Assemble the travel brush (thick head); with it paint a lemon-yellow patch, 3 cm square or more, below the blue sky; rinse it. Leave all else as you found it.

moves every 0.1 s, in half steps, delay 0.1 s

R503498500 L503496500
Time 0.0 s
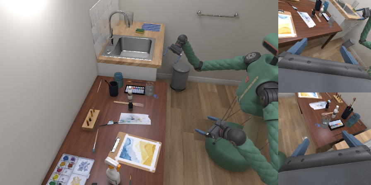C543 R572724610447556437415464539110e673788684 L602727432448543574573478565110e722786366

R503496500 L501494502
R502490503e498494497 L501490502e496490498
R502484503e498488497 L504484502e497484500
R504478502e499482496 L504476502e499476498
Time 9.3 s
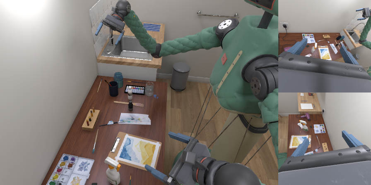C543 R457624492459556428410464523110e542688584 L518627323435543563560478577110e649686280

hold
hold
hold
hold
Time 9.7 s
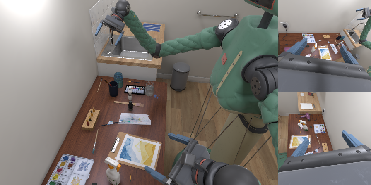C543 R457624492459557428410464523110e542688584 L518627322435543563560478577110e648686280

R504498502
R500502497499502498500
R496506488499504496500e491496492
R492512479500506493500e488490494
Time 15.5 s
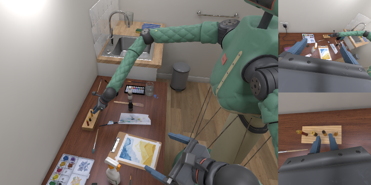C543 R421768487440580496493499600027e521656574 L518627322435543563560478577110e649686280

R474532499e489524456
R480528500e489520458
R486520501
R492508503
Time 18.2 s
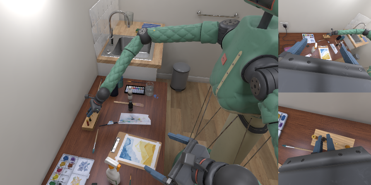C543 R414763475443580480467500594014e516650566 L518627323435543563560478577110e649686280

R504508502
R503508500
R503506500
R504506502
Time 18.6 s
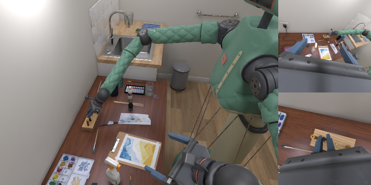C543 R414765475443580480467500594014e516651566 L518627322435543563560478577110e649686280

hold
R502508503
R502508503500504500500
R504508505500524500500
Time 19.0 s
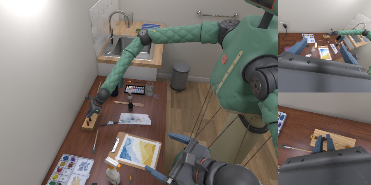C543 R414765475443580480467500594014e517652565 L518627322435543563560478577110e649686280

R502508506499544498500e496534465
R502508506499562498500e492536449
R505508506502570499500e489538436
R505508506502574499500
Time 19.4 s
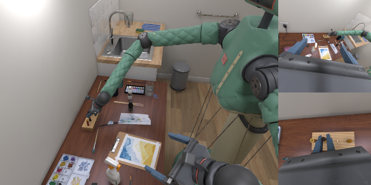C543 R414765475439580501502501600014e516656562 L518627322435543563560478577110e648686280

R503506508502572499500
R506506508500566500500
R508506507500556500500
R506506505500534500500
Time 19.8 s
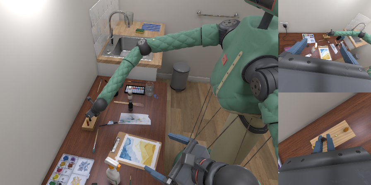C543 R414765477449579532554500584014e515664547 L518627322435543563560478577110e648686280

hold
hold
hold
R504476505
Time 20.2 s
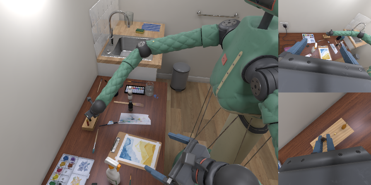C543 R414765477450579535558500581014e514664545 L518627322435543563560478577110e648686280

R502444503499498498500e491470504
R498426501499486498500
R502430499500472500500
R503430500500460500500
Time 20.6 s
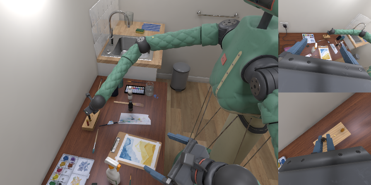C543 R414754476449580531552500585014e513658550 L518627322435543563560478577110e648686280

R502430499500456500500
R502442499500460500500
R500458497500468500500
R499476496500476500500e499484506
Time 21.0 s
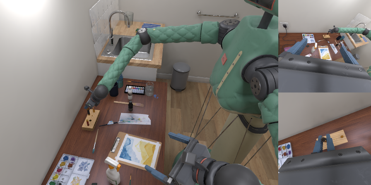C543 R414741476441580515524500597014e515648562 L518627323435543563560478577110e649686280

R498486491500482500500e496490495
R500494490500482500500e497498492
R500496487499480498500e498500494
R500494480497472500500e497498492
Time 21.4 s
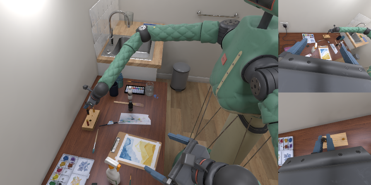C543 R414739473440580506509499600014e515645565 L518627322435543563560478577110e649686280

R500496473498464501500
R497496470498458501500
R498498471500460500500
R500498477500468500500
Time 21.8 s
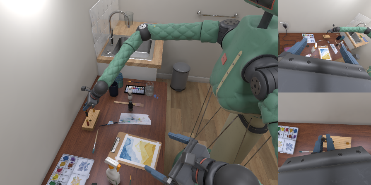C543 R413739466441580487478500598014e515643567 L518627322435543563560478577110e649686280

R501498484500478500500
R501506492500488500500
R502512496498494501500
R504512499
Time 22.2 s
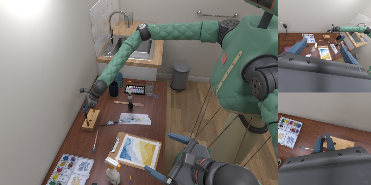C543 R412740464443580481468500595014e515642566 L518627322435543563560478577110e649686280

R502506503500500500500e493504480
R502504503
R502506503
R504508502
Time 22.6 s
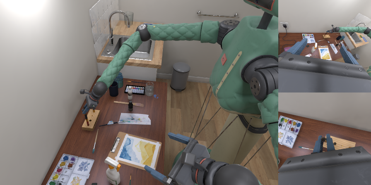C543 R412742464443580480467500594014e515643565 L518627322435543563560478577110e648686280

R502510503
R502512503
R502512503
hold
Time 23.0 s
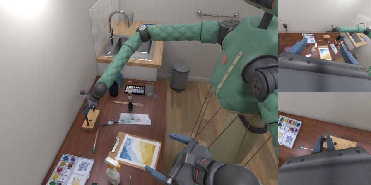C543 R412744464443580480467500594014e515644565 L518627322435543563560478577110e648686280

R502506503500504500500
R502506506500522500500
R503506508500544500500
R502506506502560499500e488532441
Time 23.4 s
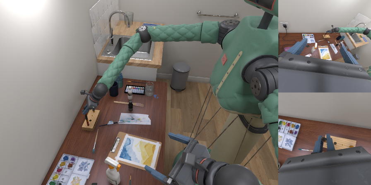C543 R412744464441579486478500598014e515646564 L518627322435543563560478577110e648686280

R502506506502570499500
R505506506502574499500e483530418
R506504508500574500500e482530413
R506504508500568500500e486530415
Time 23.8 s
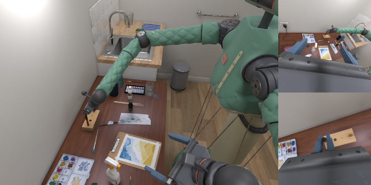C543 R412744465442580517528500596014e512650554 L518627322435543563560478577110e649686280

R506504508500558500500e490530420
R506504505500534500500
hold
R504504505499502498500
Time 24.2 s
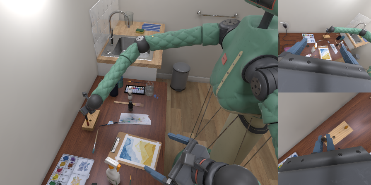C543 R413744466450579535558500581014e511654543 L518627322435543563560478577110e648686280

hold
R504500502 L502498503502500499500
R504474502 L492504506511498492500
R502444503 L480512513527494482493
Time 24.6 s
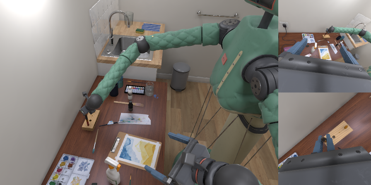C543 R413743466451580535558500581014e511654542 L518627323436543563559476577110e649686280

R504424505497500500500 L464522525543490470500
R510418510493498500500 L452530536556490458488
R514410519484496502500 L444534545563490448500
R519400526478496504500e512462569 L440536553565490444494
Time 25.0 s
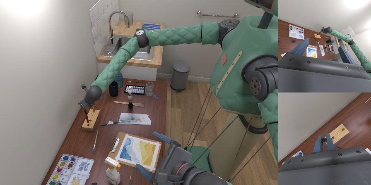C543 R414728467450581531557504582014e510647549 L508634328441534573543436564098e646685279

R522400529472494503500e516464575 L439534558562492443500
R522398529468492504500e525470584 L436534561562496439495
R523406528462490506500e536486591 L435532566558498437500
R523414528456490505500e544500592 L436532571554500435495
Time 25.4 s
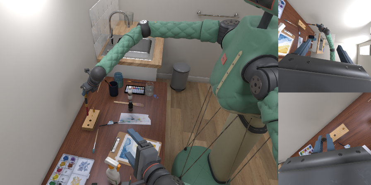C543 R419704473446584507552527581014e518637575 L491643343452519585496402520087e635677275

R523432528454488505500e546512585 L440530573549500436500
R519444526453488508500e550520580 L442526576546502435494
R520454523453488508500e550530570 L444524582544504435500
R518458521453488508500e550530563 L444522585541506434495
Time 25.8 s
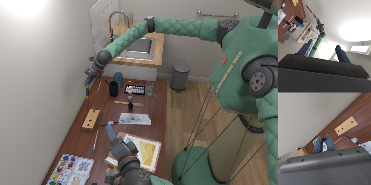C543 R423691478444578474543555571014e529640595 L478650359460509591449415486076e618676277

R518464521450488507500e552534559 L443522590540508430500
R520468520450488507500e551538552 L445520596539510428494
R521468522450488507500e549538546 L447520602535512426500
R522466523449486508500e547538540 L449522608531512424495
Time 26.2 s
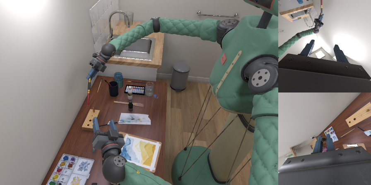C543 R426685482444563447536577553014e539644606 L466655376468500595416454472065e603680282

R520466523450488507500e545540534 L452520606526512425500
R518466521452488506500e538548521 L458520601523512428500
R519470518455488506500 L463520600522512429495
R517470520458490507500 L462522606519512426500
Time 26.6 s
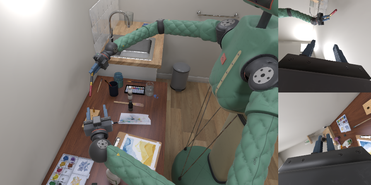C543 R430677488448534421528594522014e553655617 L454661402478495597404519479055e580683295

R515476516466494505500e529594486 L463522608515512424494e410500563
R511484512476496505500e518574481 L467524610512512423500e411496564
R509488506485496504500 L470526607510512423495e414488562
R507492502491498502500 L471526604507510422500e417482562
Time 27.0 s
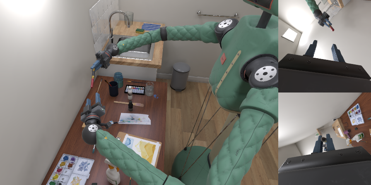C543 R432674490450517415525597506014e558667617 L446666423484495599425565491044e566682303

R506494501496498501500 L477524592503508428497
L486520571501506442500e436464541
L490514547500502460500e450460527
R503494498 L495506526499502476500e463468520
